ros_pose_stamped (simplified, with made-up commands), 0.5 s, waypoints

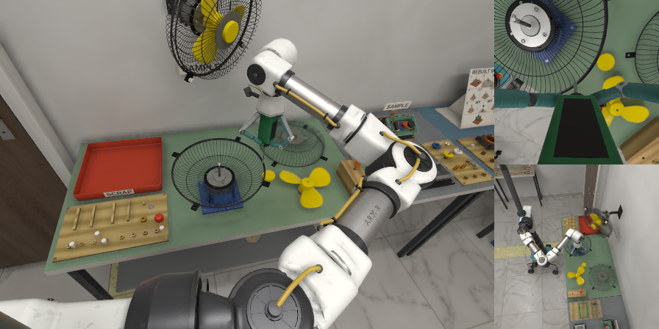R 566 -301 1044, 0 -1 -100, 31 -95 1, 26, tips 0 -20 165, 16 10 166, -17 10 165. Base. Camera -39 -154 1601, 69 -10 -72, -9 -99 6
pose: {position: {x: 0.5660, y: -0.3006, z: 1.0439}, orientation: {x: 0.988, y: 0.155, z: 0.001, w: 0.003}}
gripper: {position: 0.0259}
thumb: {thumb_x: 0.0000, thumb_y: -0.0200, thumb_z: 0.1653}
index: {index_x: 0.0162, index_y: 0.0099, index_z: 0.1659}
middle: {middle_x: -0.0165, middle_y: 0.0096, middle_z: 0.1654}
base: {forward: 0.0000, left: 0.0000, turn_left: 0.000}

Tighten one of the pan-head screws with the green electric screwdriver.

pose: {position: {x: 0.5749, y: -0.1894, z: 1.0196}, orientation: {x: 0.967, y: 0.253, z: 0.000, w: 0.001}}
gripper: {position: 0.0110}
thumb: {thumb_x: 0.0000, thumb_y: 0.0046, thumb_z: 0.1486}
index: {index_x: -0.0138, index_y: -0.0051, index_z: 0.1439}
middle: {middle_x: 0.0127, middle_y: -0.0073, middle_z: 0.1447}
base: {forward: 0.0000, left: -0.0002, turn_left: 0.000}
